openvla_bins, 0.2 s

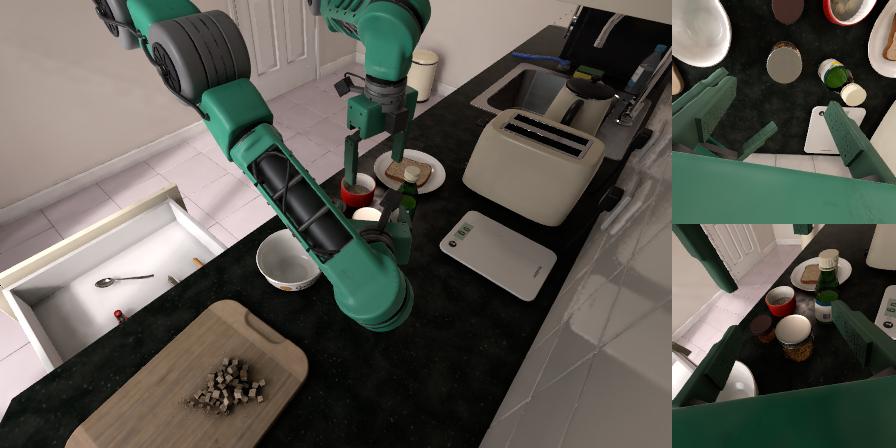R 65 -24 643, 7 -44 89, 100 8 -4, 104. L 72 -109 649, -2 68 73, 80 -43 42, 104. Base. Camera 784, 2 -68 -73

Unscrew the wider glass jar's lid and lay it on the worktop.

128 130 130 128 128 128 255 128 130 130 128 128 128 255 128 128 128
